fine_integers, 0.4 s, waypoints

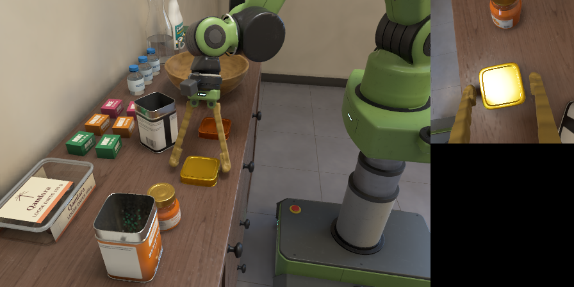R 522 417 23, 0 41 -91, 100 0 0, 96. Camera 387 951 462, 15 -80 -57, -98 -18 0
52173,41660,2341,-19825,-19903,-4242,9600

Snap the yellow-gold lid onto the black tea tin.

52119,41882,1539,-19821,-19923,-4180,9600
